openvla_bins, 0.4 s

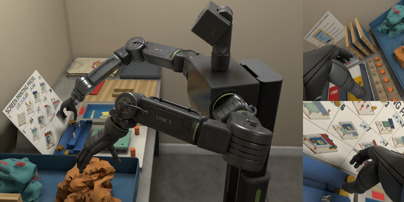R -389 78 1623, 2 87 49, -95 -14 29, 43, tips 12 12 104, 20 67 105, 5 67 105, -9 34 53, -18 33 47. L -142 170 941, 2 88 48, 98 -11 16, 81, tips 13 10 103, 18 -89 104, 3 -90 105, -11 -90 102, -24 -88 86. Base. Camera 962, -2 -88 -48

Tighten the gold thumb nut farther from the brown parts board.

124 158 72 125 28 72 134 128 128 128 128 128 128 128 128 128 128 127 129 128 128 128 128 128 128 128 128 128 255 128 128 128 128 128 128 128 128 128 128 128 128 128 128 128 128 128 128
